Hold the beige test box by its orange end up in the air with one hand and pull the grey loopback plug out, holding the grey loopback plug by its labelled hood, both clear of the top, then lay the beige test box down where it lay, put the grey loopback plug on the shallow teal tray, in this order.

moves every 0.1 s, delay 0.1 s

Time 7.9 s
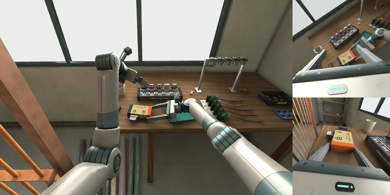C537 R509657422408537515516500599090e581609330 L491593418532567568585511449128e469609313

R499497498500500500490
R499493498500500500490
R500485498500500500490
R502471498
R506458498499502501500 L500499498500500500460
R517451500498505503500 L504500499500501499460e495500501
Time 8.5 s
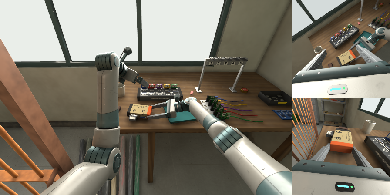C537 R510652422409538515516500599090e586608329 L491593418532567568585511449128e469609313

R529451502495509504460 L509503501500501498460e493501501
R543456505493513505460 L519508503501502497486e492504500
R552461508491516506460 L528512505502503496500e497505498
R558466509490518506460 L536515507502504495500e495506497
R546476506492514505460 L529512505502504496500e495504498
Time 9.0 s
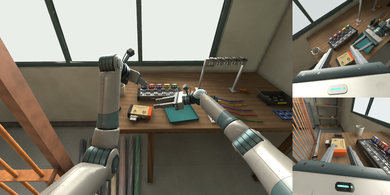C537 R524636425410535526531509595037e605607324 L498596419535565567584509447075e467611312

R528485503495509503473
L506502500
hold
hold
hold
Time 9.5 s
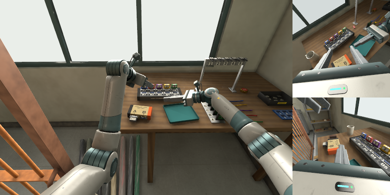C537 R533631427412534533540516590000e611606321 L504599420539563567583507445075e466612312

R497500497501499499540 L504500501500501500500
R494503496502497499540 L511501504500502500500
R489508495503494497540 L522504510499503500500
R484513493504492496540 L533506516498505500500
R479518491506489494540 L542508520498506500500
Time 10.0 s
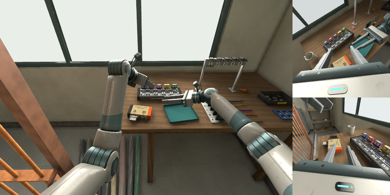C537 R531633426411535530537513592057e608606322 L508600423540564566582507443075e468609314

R475522489507487493540 L548509522498507500500e509467516
R475522489508486493540 L549509522498508500500e504463518
R476520489507487493516 L546509521499507500500e505461519
R482516491505490495500 L536507517499506500500
R487510493503493496500 L526505512
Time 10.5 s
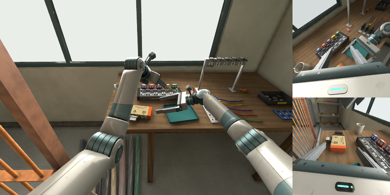C537 R522642422410540518521503598128e599606326 L526604432546566559576505435075e471596319

R493505495 L515502506
L507500502500501500500
hold
hold
hold
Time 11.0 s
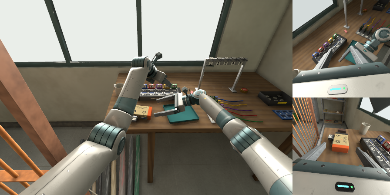C537 R520644421411542515517500599128e597606327 L531605434547566558574505433075e473592320

hold
R497503499501500500500 L498493495
R493507499 L496488493
R486516500 L495484491
R480522500 L494483490
R476525501
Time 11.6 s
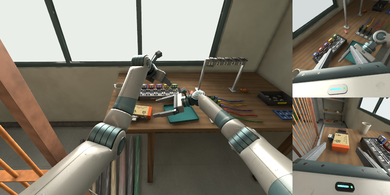C537 R518647422410542515517500599128e593607328 L531602433547566558574505433075e473593320

R476522501 L497492495
R479516501
R483511501500500499500
R488506500 L499498498501501499500
hold
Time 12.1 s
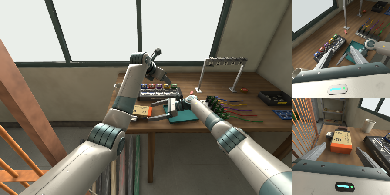C537 R510655422410542515517500599128e585608330 L530600432547566558574505433075e473593320

L499499498
L499499498500500500500
R500498498
R500498498500500500460
R500498498500500500460
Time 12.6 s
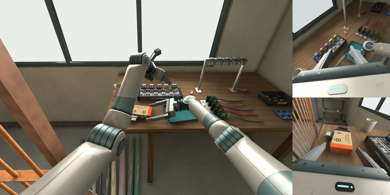C537 R509655423411542515516500599128e584608330 L530600432548566558574505433075e472593320

R499498498500500500460
R499498498500500500460
R499498498501500500490
R499498498501500500490
R501495498500500500490
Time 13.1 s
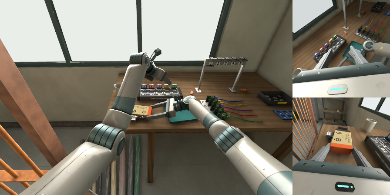C537 R509655423411542515516500599089e584608330 L530600431548566558574505433075e472593320

R503489497500500500490
R512481497
R524471495500501501500
R538464497498504503500
R548459502494509505500
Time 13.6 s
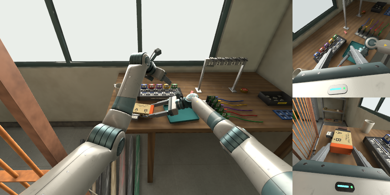C537 R515649422411543516518500598089e593607328 L530600431548566558574505433075e473593320

R554457508491514507500
R555457513489518509500
R556457515488519509500
R556457516487520510500
R557457516487520510500
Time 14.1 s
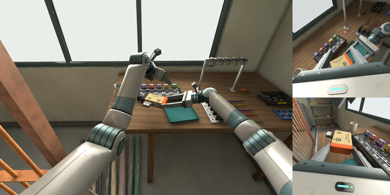C537 R537633427412538530539517591089e610604322 L530600431548566558574505433075e472593320

R557457515487520510500
R554460515488519509500
R548463513489517508500
R538470510492514506500
R528477507494510505500
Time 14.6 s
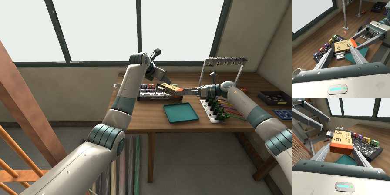C537 R557619433418535546557536574089e622598318 L530600431548566558574505433075e472593320

R518485504497506503500
hold
R504494500500502502500
R500496499
hold
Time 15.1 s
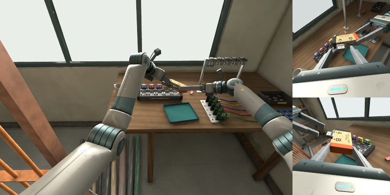C537 R562616435420534550560539569089e625596316 L530600431548566558574505433075e472593320

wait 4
R498497499
hold
hold
L501501501
L503504504
L507509509500501499500
L510512513
